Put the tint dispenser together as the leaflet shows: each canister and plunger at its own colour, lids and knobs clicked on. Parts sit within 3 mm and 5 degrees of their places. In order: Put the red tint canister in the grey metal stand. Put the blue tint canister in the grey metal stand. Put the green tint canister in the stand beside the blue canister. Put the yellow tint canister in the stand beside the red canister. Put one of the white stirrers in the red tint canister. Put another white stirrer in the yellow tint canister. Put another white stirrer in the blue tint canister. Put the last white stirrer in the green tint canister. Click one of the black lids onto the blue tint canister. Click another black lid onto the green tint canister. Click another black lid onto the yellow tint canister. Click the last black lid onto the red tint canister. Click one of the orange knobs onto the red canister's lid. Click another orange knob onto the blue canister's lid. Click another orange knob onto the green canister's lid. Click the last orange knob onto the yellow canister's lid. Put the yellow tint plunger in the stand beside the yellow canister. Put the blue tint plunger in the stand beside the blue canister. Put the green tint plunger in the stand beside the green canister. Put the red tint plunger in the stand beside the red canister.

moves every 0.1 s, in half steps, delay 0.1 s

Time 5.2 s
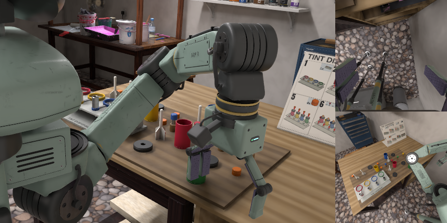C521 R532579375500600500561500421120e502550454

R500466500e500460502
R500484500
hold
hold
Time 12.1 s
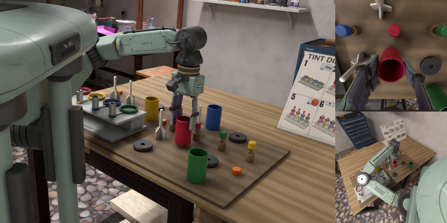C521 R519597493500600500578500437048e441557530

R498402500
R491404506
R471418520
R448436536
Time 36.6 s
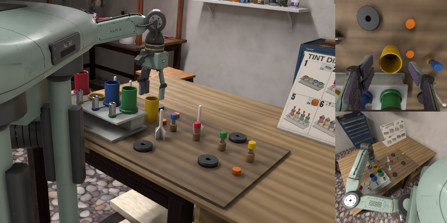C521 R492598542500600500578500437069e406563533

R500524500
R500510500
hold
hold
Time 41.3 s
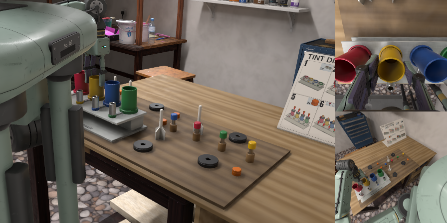C521 R443587545500600500578500437048e365554509

hold
hold
hold
R500496500
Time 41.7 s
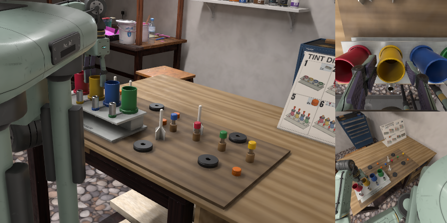C521 R443587545500600500578500437058e365555509

R500484500
R500470502
R503460504
R508456509
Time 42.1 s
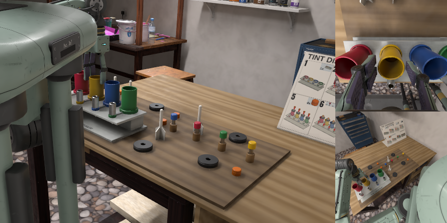C521 R443582545500600500578500437058e367552509

R526470528
R544488549500500500472e553482531
R555506563e562488537
R560514568
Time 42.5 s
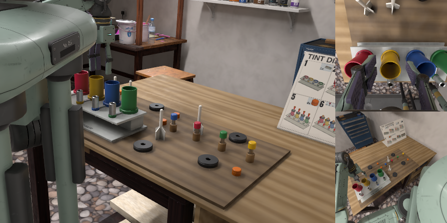C521 R450577553500600500578500437055e377549515

R565522571
R565526571
R560528566
R554528561e565510530
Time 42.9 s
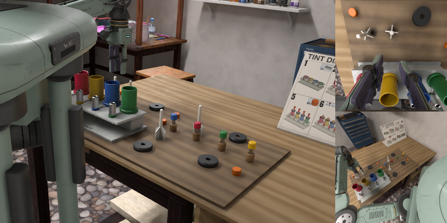C521 R463582568500600499578499437030e393552525

R544524549e553504520
R529516533502500500500
R513508516
hold
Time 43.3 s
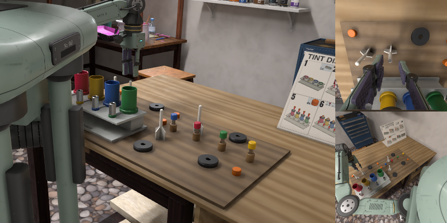C521 R471586577500600499578499437030e401553528

hold
hold
R498512500
R498526498
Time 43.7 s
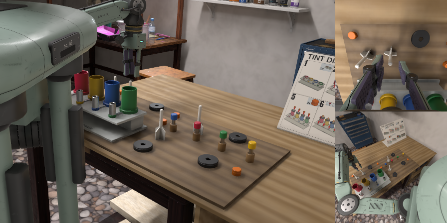C521 R471586577500600500578500437030e401553528

R498538498
R498540500
R500532500
R500520500
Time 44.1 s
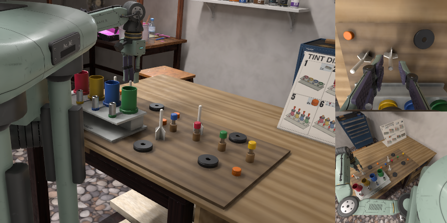C521 R471594577500600500578500437030e398557529

R500508500
hold
hold
R500500500500500500476
hold
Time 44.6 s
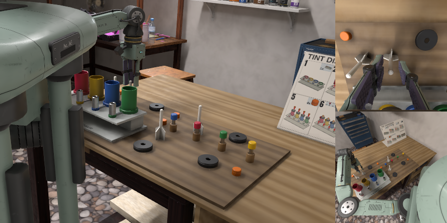C521 R471596577500600500578500437030e398558529

hold
hold
hold
hold
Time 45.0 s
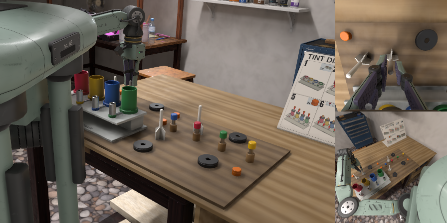C521 R471596577500600500578500437010e398558529

hold
hold
R500492500500500500496
R498476500
R493454497e506472491
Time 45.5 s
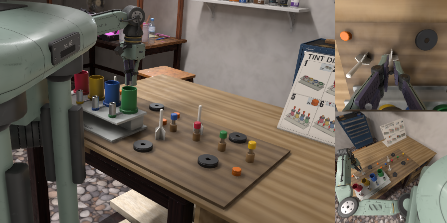C521 R471595577500600500578500437009e398557529

R484430493500496500500e503460483
R475414488e500458480
R467412486500496500500e498458480
R459412486500494502500
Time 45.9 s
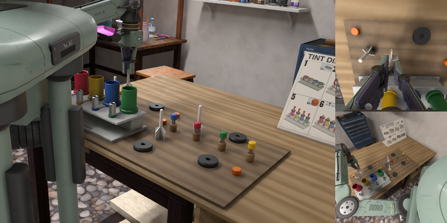C521 R467579575501600500579500439009e398548525

R452418481500494502500
R443426476498494500500
R432436472498494500500e464464460
R425452470500494500500e450462451
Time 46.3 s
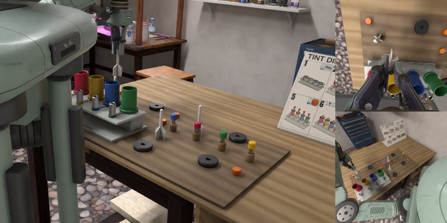C521 R455562571501600500582500443009e392541518

R418472467500494500500e438476451
R416490467498494500500e432492456
R416502467e433502458
R429508471498496500500e442506464
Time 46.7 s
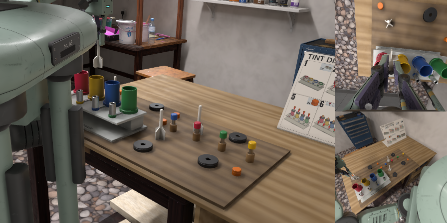C521 R438556563501600501584500446009e377538507

R447512480
R469510488
R489506496
hold
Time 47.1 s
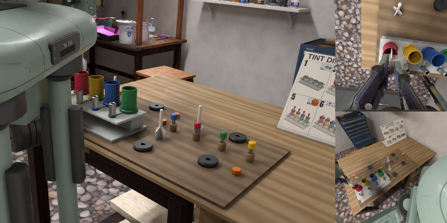C521 R428558559501600500585500447009e371540503

hold
hold
R500504500
R500510500
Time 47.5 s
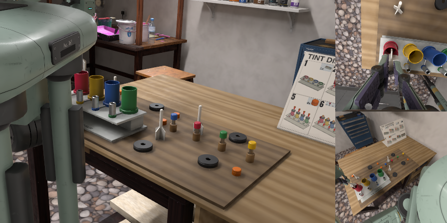C521 R428558559500600500585500447009e371540504

R500516500
R500522500
R500538500
R500552500e482520499
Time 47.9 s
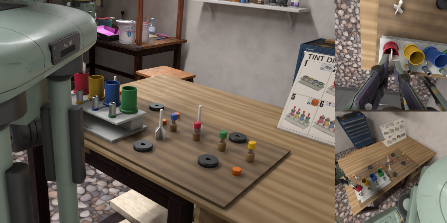C521 R428563559500600500585500447009e369543504

R500558500e481520498
R500558500500502500500e480524500
R500550500
R500536500
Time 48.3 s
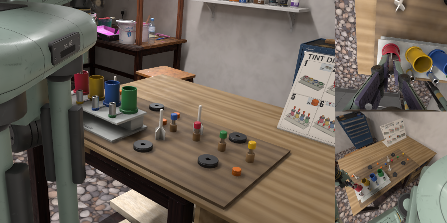C521 R428575560500600500585500447009e365547504

R500522500
R500510500
R500504500
hold
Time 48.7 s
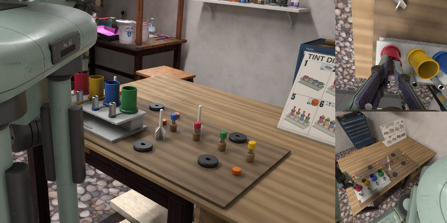C521 R428579559500600500585500447009e364549504

hold
R498500500500500500513
hold
R500500500
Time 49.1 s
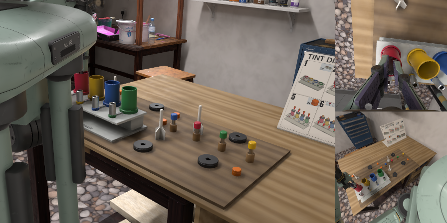C521 R428579560500600500585500447013e363549504

hold
hold
hold
R500496500
R500482500
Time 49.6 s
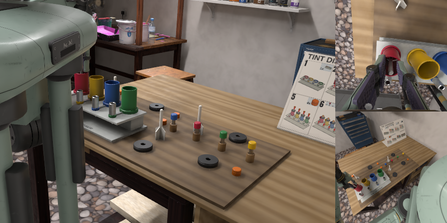C521 R428579560500600500585500447022e364549504

R502466502
R511458512e526476507
R523458526500502500500e540474517
R546478546500506500500e558484538
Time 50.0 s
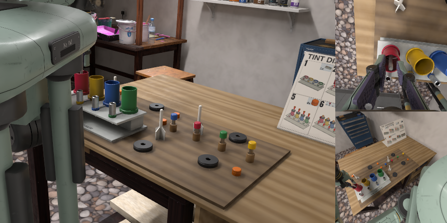C521 R429572561500600500584500446022e369545506

R561506566500508500508
R569532574500510500500
R565548571502510502500
R559554564502510502500
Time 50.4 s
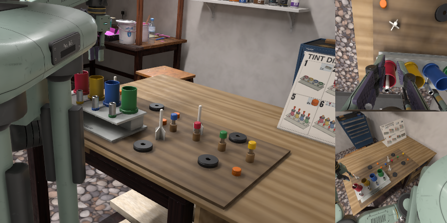C521 R442574575500600499581499441029e384548519

R556556560502508500500e555526540
R544548547e540520527
R528534531504502499500
R513518516
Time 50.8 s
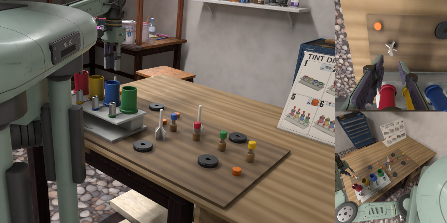C521 R453585586500600499578500438030e394552526

hold
hold
R500500500500500500500
hold
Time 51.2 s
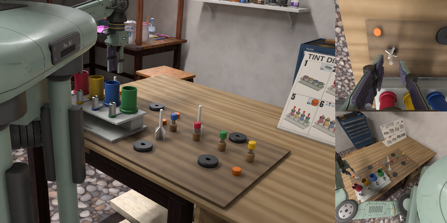C521 R454586588500600500578500437030e394553526

hold
R500512500
R502526500
R502536500
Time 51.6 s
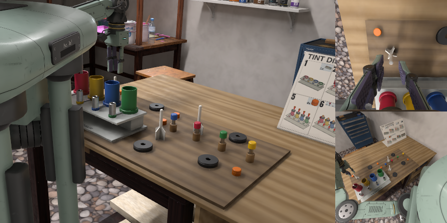C521 R454588588500600500578500437030e394554526

R500538500
R500532500
R500522500
R500510500e498498498
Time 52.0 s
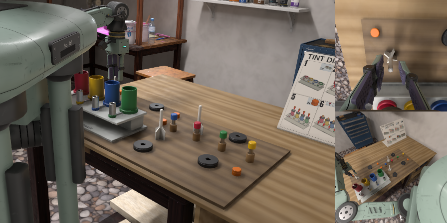C521 R454595588500600500578500437030e392558527

hold
hold
R500500500500500500477
hold
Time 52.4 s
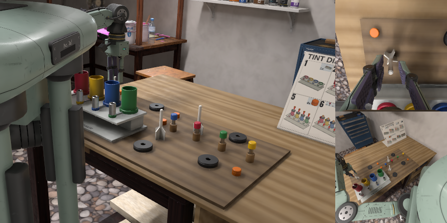C521 R454596588500600500578500437030e391557527

hold
hold
hold
hold
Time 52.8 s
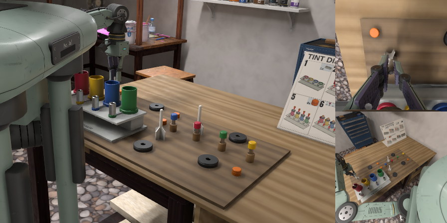C521 R454596588500600500578500437009e391557527

R500496500500500500496
R500480498
R499460496500498500500
R497434486500490500500
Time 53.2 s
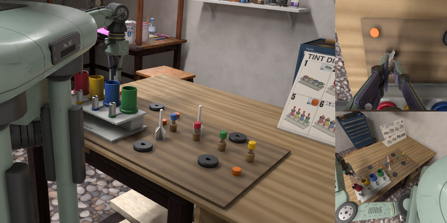C521 R454593587500600500578500437009e392555526

R494412477500480500500e508454480
R490400467500476500500e505444471
R488402458500474500500e500448469
R485410446500474500500e492452467
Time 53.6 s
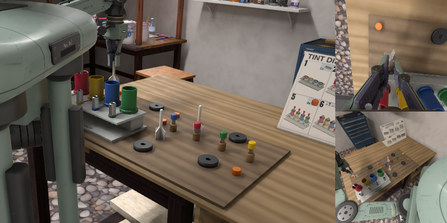C521 R452574582500600500586500449009e393545521

R484420436498474500500e483456463
R479434421498472500500e468468461
R476452409498472500500e452484462
R474478405498476500500
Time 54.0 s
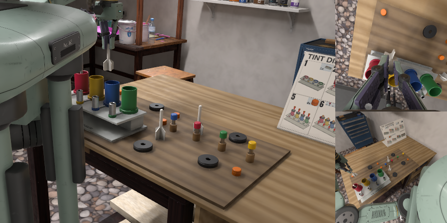C521 R449558566500600501595500468009e386537512

R474498405498478500500
R480512427496486499500
R487516452496494499500
R494512477
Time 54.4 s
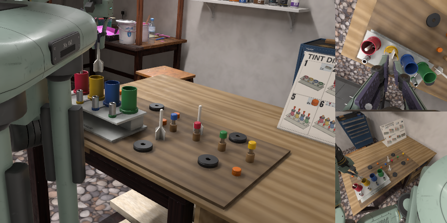C521 R444557549500600501598500481009e375537505

hold
hold
hold
R500506500
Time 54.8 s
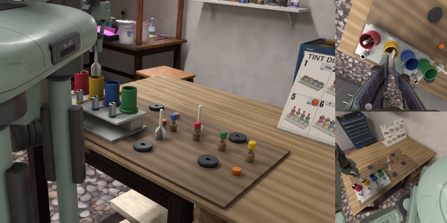C521 R443558547500600500598500481009e374538505

R500510500
R500516500
R500524500
R500538500
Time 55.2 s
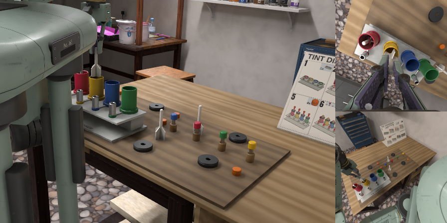C521 R443561547500600500598500481009e373539505

R500550500e484516499
R500558500
R500558500
R500548500
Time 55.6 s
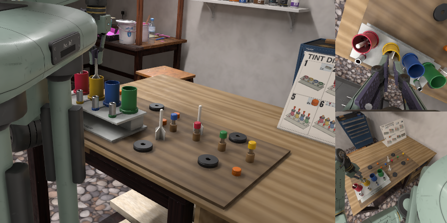C521 R443572547500600500598500481009e369544506

R500536500
R500522500
R500512500
hold
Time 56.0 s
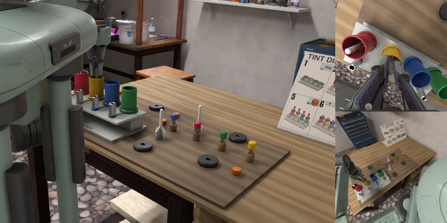C521 R443579547500600500598500481009e368547507

hold
hold
hold
R500500500500500500513
hold
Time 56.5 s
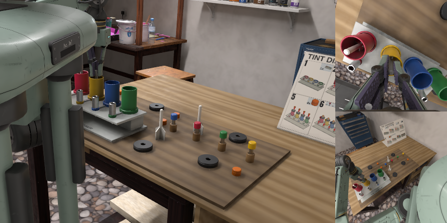C521 R443580547500600500598500481010e368547507

hold
hold
R500498500
R500482500
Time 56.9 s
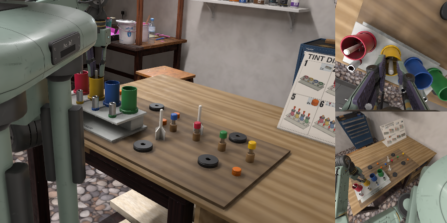C521 R443579547500600500598500481022e368547507

R502464498e511478494
R513450495500502500500e522470496
R531448490500504500500
R562462482500510500500
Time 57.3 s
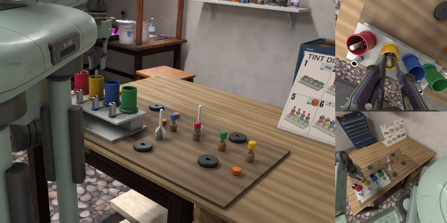C521 R446570546500600500598500480022e372542506

R587482475500514500508e562498545
R598500471500516500500e569508552
R598512471500514500500e569500540
R600520469502516500500e573508543
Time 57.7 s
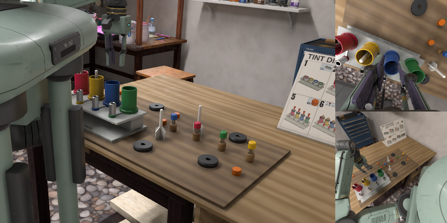C521 R467569540500600499595500469030e387541516

R598522469502516500500e577522548
R596526471500516498500e577516538
R596526471500516498500
R596526469500516498500
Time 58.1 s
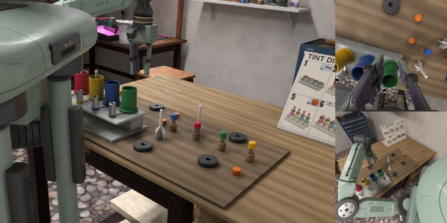C521 R488574533500600500591500458030e404544524

R596528469500516500500
R598530471500516500500e585504510
R596528471500516498500e582504505
R594528472502516498500e584508502
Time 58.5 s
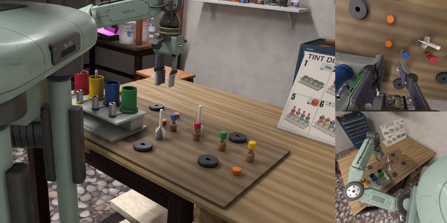C521 R509580527499600499585501447030e423545526

R598528471502516498500e587512499
R594524472500514498500e586512494
R586520473500512498500e579510489
R569512479502508498500
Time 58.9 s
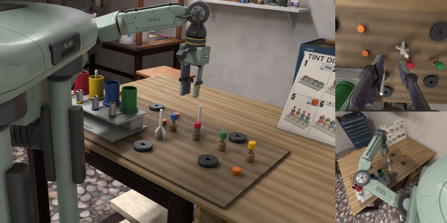C521 R529585520499600499579500438030e442547525

R546506487
R524502495
hold
hold
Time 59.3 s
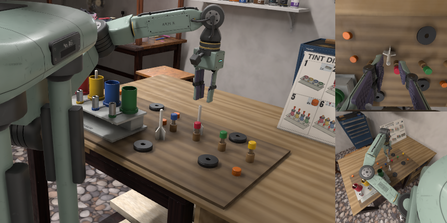C521 R535586518500600500578500437030e448548523

hold
R496512501
R493524503
R493536505
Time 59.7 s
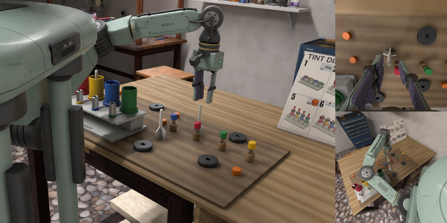C521 R535589519500600500578500437030e447549525

R496540503
R498534500
R498520500
R500508500
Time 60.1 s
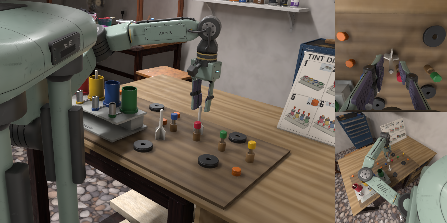C521 R534596519500600500578500437030e446553527

hold
hold
R500500500500500500477
hold
hold
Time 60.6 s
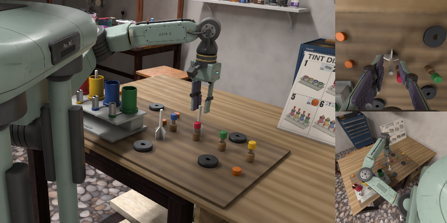C521 R534596519500600500578500437029e446553527

hold
hold
hold
hold
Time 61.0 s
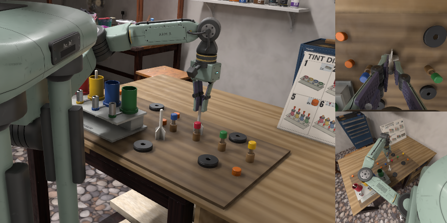C521 R534596519500600500578500437009e446553527

hold
R500498500500500500496
R500484500e499488494
R496464501e500478490
R485438505e491472487
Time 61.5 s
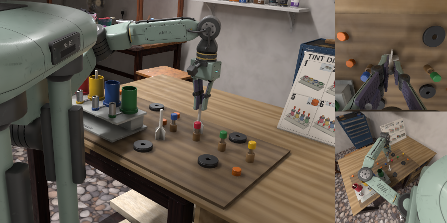C521 R534592519500600500578500437009e446550526

R472422514500498500500e483468487
R455418521500496500500e468466490
R440426526498496500500e456470494
R428436530498496500500e444474496
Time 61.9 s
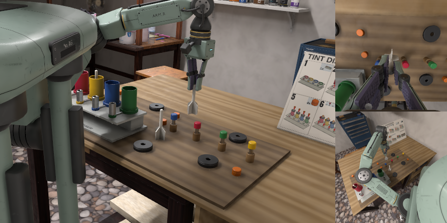C521 R525575523501600500579499439009e439544524

R421442534500496502500
R417450532500496502500
R414456531500496502500
R410462532e427488494
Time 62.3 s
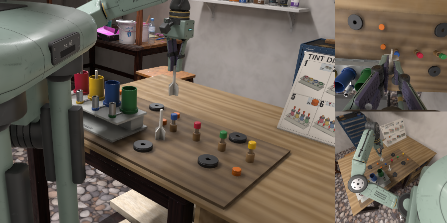C521 R507564530501600500581500442009e424540523

R408466530498496502500e427490492
R405472526e425498492
R401478525500496502500e420498487
R398484522500496500500e417494479
